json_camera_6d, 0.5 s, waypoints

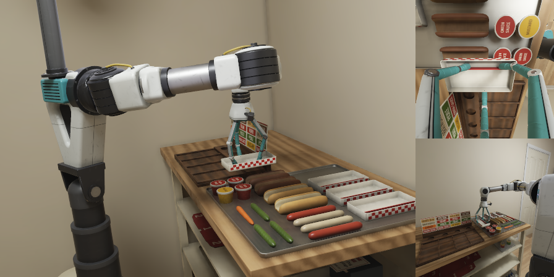R 127 71 1443, 8 95 30, -97 0 26, 83, tips 0 -47 200, 40 23 199, -44 25 200. Base. Camera 504, -10 -97 -23
{"arm": {"position": [0.127, 0.071, 1.443], "rotation": [-0.246, 0.313, -0.917, -0.966, 0.003, 0.260], "gripper": 0.083, "thumb": [0.000, -0.047, 0.200], "index": [0.040, 0.023, 0.199], "middle": [-0.044, 0.025, 0.200]}, "base": [0.000, 0.000, 0.000]}

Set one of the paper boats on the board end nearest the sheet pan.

{"arm": {"position": [0.033, 0.072, 1.525], "rotation": [-0.245, 0.310, -0.919, -0.966, -0.004, 0.257], "gripper": 0.080, "thumb": [0.000, -0.047, 0.199], "index": [0.040, 0.024, 0.199], "middle": [-0.041, 0.023, 0.200]}, "base": [0.000, 0.000, 0.000]}
